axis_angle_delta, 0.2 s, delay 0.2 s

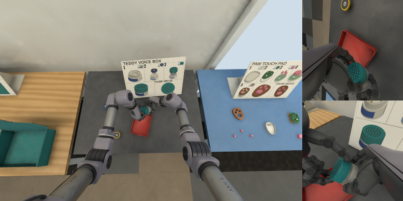R 476 46 84, -49 40 -77, 81 54 -24, 33, tips 14 13 124, 23 78 126, 5 45 63, -12 43 56, -28 40 51. L 456 75 107, 37 -59 -72, 82 -16 55, 51, tips 15 -14 124, 24 -80 125, 5 -80 125, -11 -40 64, -27 -38 58. Base. Camera 216 4 933, 36 3 -93, 8 -100 0

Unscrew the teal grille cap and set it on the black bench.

right position: 0.0 -0.1 0.0; rotation: 0.39 -0.61 -0.69 4.0; gripper: 1.8; thumb: 0.6 3.7 -1.0; index: -0.3 -3.6 -1.2; middle: 0.0 0.0 0.0; ring: 0.0 0.0 0.0; little: 0.0 0.0 0.0
left position: 0.0 0.0 0.0; rotation: -0.37 0.59 0.72 23.7; gripper: 3.6; thumb: 0.2 -2.7 -0.6; index: -0.1 1.6 -0.2; middle: 0.0 1.6 -0.4; ring: 0.0 0.0 -0.4; little: 0.0 0.0 -0.3
base: 0.0 0.0 0.0
